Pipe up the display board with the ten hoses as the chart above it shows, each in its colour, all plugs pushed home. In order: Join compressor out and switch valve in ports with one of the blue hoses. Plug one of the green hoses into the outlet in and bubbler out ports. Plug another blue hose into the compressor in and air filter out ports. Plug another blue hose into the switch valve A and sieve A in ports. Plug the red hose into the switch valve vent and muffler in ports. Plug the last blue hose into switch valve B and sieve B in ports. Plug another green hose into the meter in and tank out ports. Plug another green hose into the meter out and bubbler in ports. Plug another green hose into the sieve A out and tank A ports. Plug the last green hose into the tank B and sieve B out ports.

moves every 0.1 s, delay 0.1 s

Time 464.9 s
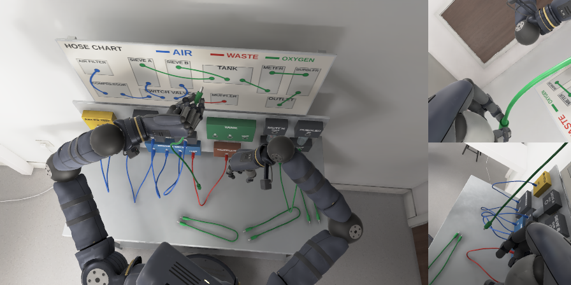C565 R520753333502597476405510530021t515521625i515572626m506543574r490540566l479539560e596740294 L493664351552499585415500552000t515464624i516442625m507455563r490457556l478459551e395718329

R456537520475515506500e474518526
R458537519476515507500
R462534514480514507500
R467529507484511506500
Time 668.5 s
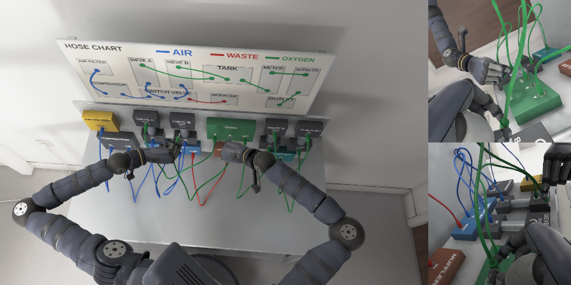C565 R520781369503580560400500505000t516537623i517560626m507545563r490543556l478542551e596730284 L469766371545527585412500547001t516464624i517442625m507455563r490457556l478458551e358753303

hold
hold
hold
hold
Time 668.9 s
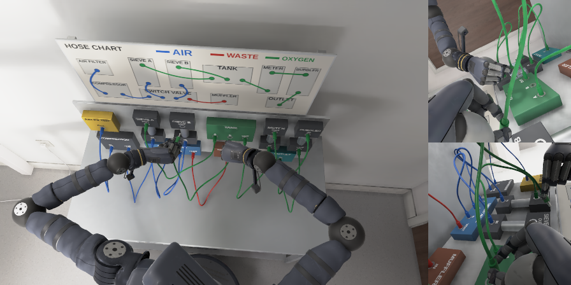C565 R520781369503580560400500505000t517537624i517560626m507545563r490543556l478542551e596730284 L469766371545527585412500547001t516464624i517442625m507455563r490457556l478458551e358753303

hold
hold
hold
hold
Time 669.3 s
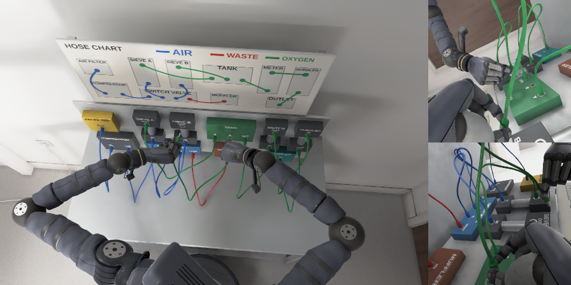C565 R519781369503580560400500505000t517537624i517560626m507545563r490543556l478542551e596730284 L469766371545527585412500547001t516464624i517442625m507455563r490457556l478458551e358753303

hold
hold
hold
hold
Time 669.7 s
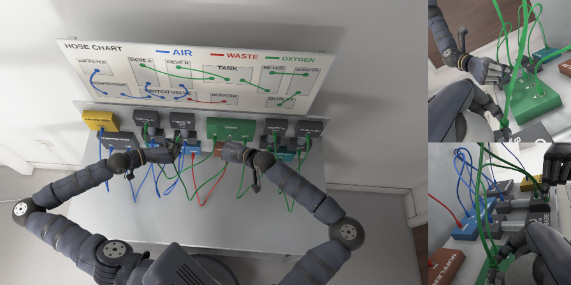C565 R520781369503580560400500505000t517537624i517560626m507545563r490543556l478542551e596730284 L469766371545527585412500547001t516464624i517442625m507455563r490457556l478458551e358753303

hold
hold
hold
hold
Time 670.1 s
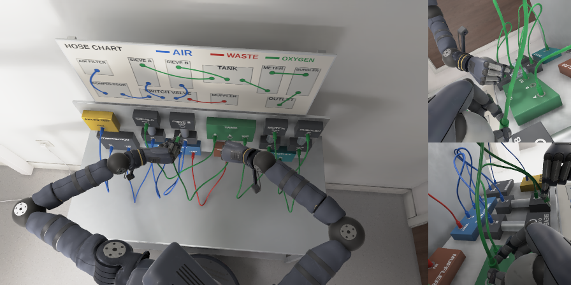C565 R520781369503580560400500505000t517537624i517560626m507545563r490543556l478542551e596730284 L469766371545527585412500547001t516464624i517442625m507455563r490457556l478458551e358753303

R500504503501498500500t499513495
R500509507502497500500
R499515511503496500500
R499518514503495500500
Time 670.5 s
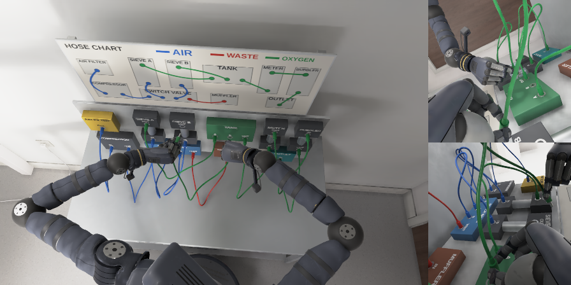C565 R519783370502579561400500503000t517538624i516560626m507545563r490543556l478542551e596732285 L469766371545527585412500547001t515464624i517442625m507455563r490457556l478458551e358753303

R499517515502496500500
R499512514502497500500e494511507
R500507511e495505505
R501502508e497505503
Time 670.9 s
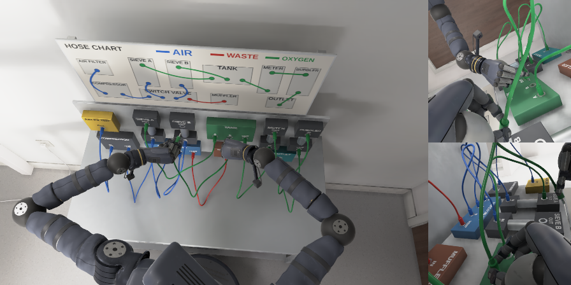C565 R519790377498577564400500497000t516538624i516560626m507545563r490543556l478542551e594740289 L469766371545527585412500547001t515464624i517442625m507455563r490457556l478458551e358753303

R500500505
R501500504
hold
R500500501
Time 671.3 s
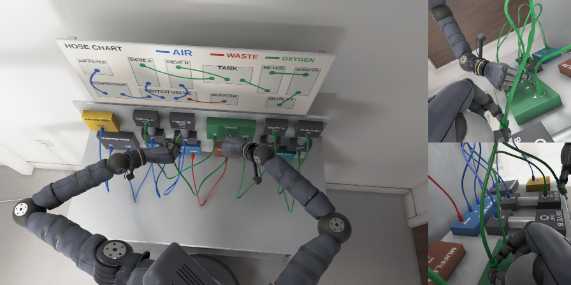C565 R519790380498577564400500497000t516538624i516560626m507545563r490543556l478542551e592742290 L469766371545527585412500547001t515464624i517442625m507455563r490457556l478458551e358753303

hold
hold
hold
hold
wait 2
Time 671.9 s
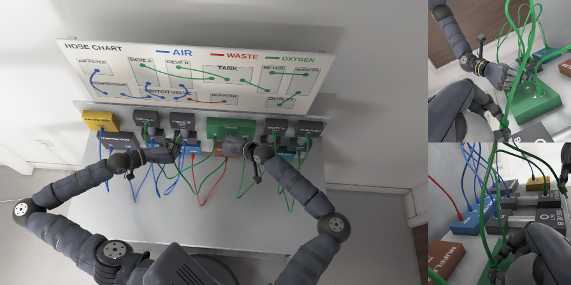C565 R519791380498577564400500497000t516538624i517560626m507545563r490543556l478542551e592742290 L469766371545527585412500547001t515464624i517442625m507455563r490457556l478458551e358753303

hold
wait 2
Lt504473488
hold
hold
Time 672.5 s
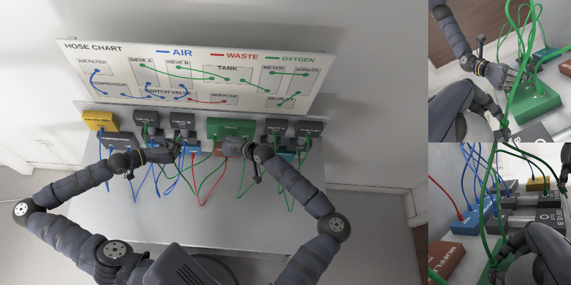C565 R519790380498577564400500497000t516538624i517560626m507545563r490543556l478542551e592742290 L469766371545527585412500547001t515464624i517442625m507455563r490457556l478458551e358753303

hold
hold
hold
hold
